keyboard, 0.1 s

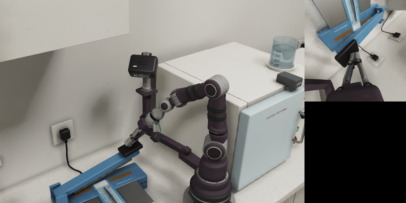R -71 683 973, -63 77 4, -70 -55 -46, 0. Camera 874, 0 48 88, 100 -1 0

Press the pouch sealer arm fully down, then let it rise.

> d2 f11 w1
